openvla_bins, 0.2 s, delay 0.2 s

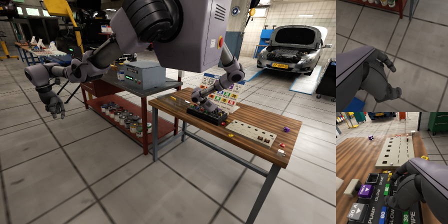R 373 -9 1268, 41 47 78, 61 49 -62, 12, tips 15 29 124, 22 67 125, 5 45 62, -12 43 55, -28 40 51. L -571 23 815, 20 98 -10, 14 -12 -98, 24, tips 15 -20 124, 23 -73 125, 5 -44 74, -11 -40 66, -27 -38 59. Base. Camera 631, 4 -89 -46

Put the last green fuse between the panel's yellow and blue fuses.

128 128 128 128 128 128 0 128 132 126 127 123 126 128 128 128 128 128 128 128 128 128 128 128 128 128 128 128 63 128 128 128 128 128 128 128 128 128 128 128 128 128 128 128 128 128 128
